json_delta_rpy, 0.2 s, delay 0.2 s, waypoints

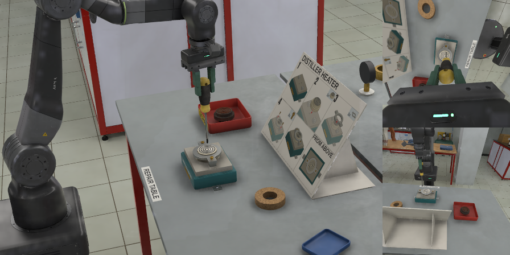R 560 43 289, -1 1 -100, -98 -21 1, 31. Base. Camera 162 -1527 1007, 19 87 -46, 96 -25 -7

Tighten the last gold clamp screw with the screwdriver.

{"arm": {"position": {"x": 0.4, "y": -17.9, "z": 0.1}, "rotation": {"roll": -0.2, "pitch": -0.4, "yaw": 54.4}, "grip": 0.00}, "base": {"forward": 0.1, "left": 0.5, "turn_left": 0.0}}
